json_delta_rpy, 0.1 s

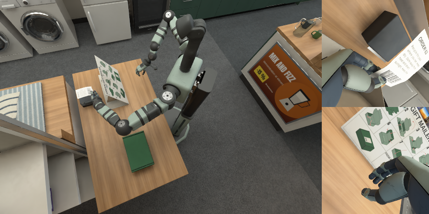R 395 -56 133, 2 1 -100, 67 74 2, 20, tips 13 23 105, 17 56 105, 3 56 105, -11 56 102. L 627 296 175, 82 -57 0, 1 0 100, 0, tips 13 -33 104, 18 -40 105, 3 -45 104, -11 -38 102. Base. Camera 5 635 1197, 9 -41 -91, -91 -41 9

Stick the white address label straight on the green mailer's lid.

{}
